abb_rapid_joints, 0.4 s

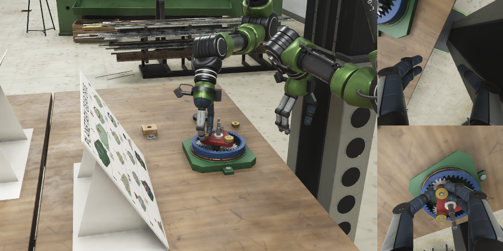R joints -39 -29 126 14 -58 158, 269 -38 74, 0 0 -100, -53 -85 0, 20, tips 0 -18 145, 12 16 146, -12 21 146. L joints -79 -38 136 40 -95 98, 39 63 112, -1 0 -100, -97 -24 0, 70, tips 0 44 146, 12 -42 147, -12 -44 146. Torso joints 761. Base. Camera 708 1060 622, -31 -86 -41, -94 34 0
T_ROB_R: MoveAbsJ [-39.5,-29.2,125.6,13.7,-58.5,158.4], vmax, fine, tool0;
T_ROB_R: g_MoveTo 19.5;
T_ROB_R: Set_thumb [0.0,-18.0,144.7];
T_ROB_R: Set_index [11.5,16.5,146.1];
T_ROB_R: Set_middle [-11.5,20.8,146.4];
T_ROB_L: MoveAbsJ [-78.9,-37.8,136.1,40.3,-94.6,97.9], vmax, fine, tool0;
T_ROB_L: g_MoveTo 69.7;
T_ROB_L: Set_thumb [0.0,43.8,145.6];
T_ROB_L: Set_index [11.5,-42.3,147.0];
T_ROB_L: Set_middle [-11.5,-43.6,146.3];
Set_torso [760.9];
Set_base [0.0,0.0,0.0];

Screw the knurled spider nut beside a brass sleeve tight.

T_ROB_R: MoveAbsJ [-40.0,-29.4,125.5,13.3,-58.1,159.1], vmax, fine, tool0;
T_ROB_R: g_MoveTo 25.9;
T_ROB_R: Set_thumb [0.0,-20.0,144.6];
T_ROB_R: Set_index [11.5,18.3,146.1];
T_ROB_R: Set_middle [-11.5,25.0,146.3];
T_ROB_L: g_MoveTo 70.1;
T_ROB_L: Set_thumb [0.0,43.5,145.6];
T_ROB_L: Set_index [11.5,-43.2,147.0];
T_ROB_L: Set_middle [-11.5,-44.1,146.4];
